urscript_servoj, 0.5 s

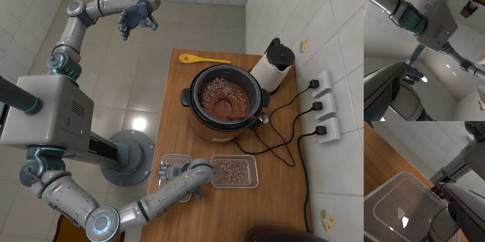R joints 97 41 72 73 67 138 -16, 504 -240 902, 2 -1 -100, -100 9 -2, 93, tips 16 -35 107, 20 124 105, 4 126 108, -13 125 106, -29 115 88. L joints 100 89 90 96 57 -120 -135, 406 269 1241, 35 -90 26, 94 35 -4, 93, tips 15 10 122, 22 -104 119, 4 -105 123, -13 -105 120, -28 -102 98. Torso joints 786. Camera 550 -272 1754, -1 33 -94, 100 -5 -2
servoj([1.6886, 0.7117, 1.2546, 1.2701, 1.1746, 2.4125, -0.2730]) # right
rq_move(0) # right
set_thumb([0.016, -0.035, 0.107]) # right
set_index([0.020, 0.124, 0.105]) # right
set_middle([0.004, 0.126, 0.108]) # right
set_ring([-0.013, 0.125, 0.106]) # right
set_little([-0.029, 0.115, 0.088]) # right
servoj([1.7417, 1.5546, 1.5684, 1.6824, 0.9929, -2.0902, -2.3556]) # left
rq_move(0) # left
set_thumb([0.015, 0.010, 0.122]) # left
set_index([0.022, -0.104, 0.119]) # left
set_middle([0.004, -0.105, 0.123]) # left
set_ring([-0.013, -0.105, 0.120]) # left
set_little([-0.028, -0.102, 0.098]) # left
set_torso([0.786])

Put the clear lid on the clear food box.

servoj([1.8048, 0.7199, 1.0898, 1.3954, 1.0826, 2.4251, -0.5832]) # right
set_thumb([0.015, -0.029, 0.110]) # right
set_index([0.021, 0.119, 0.108]) # right
set_middle([0.004, 0.125, 0.108]) # right
set_ring([-0.013, 0.124, 0.107]) # right
servoj([1.7416, 1.5527, 1.5684, 1.6809, 0.9922, -2.0893, -2.3558]) # left
set_ring([-0.012, -0.105, 0.120]) # left
set_little([-0.028, -0.101, 0.099]) # left
